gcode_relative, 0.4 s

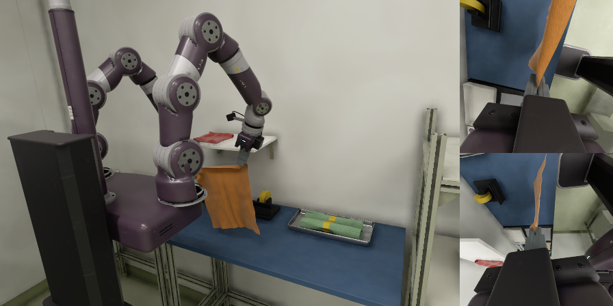R 361 -204 1168, 12 40 -91, -99 -4 -15, 2. L 378 26 1079, 10 -22 -97, -99 -4 -9, 6. Base. Camera -502 -695 1480, 82 51 -27, 51 -86 -6

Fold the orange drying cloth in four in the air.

T1 G91 G1 X-1.6 Y1.3 Z-17.4 A1.5 B1.9 C-3.1 S0.0
T2 G91 G1 X-14.4 Y16.1 Z37.5 A7.6 B-0.4 C-0.4 S0.0
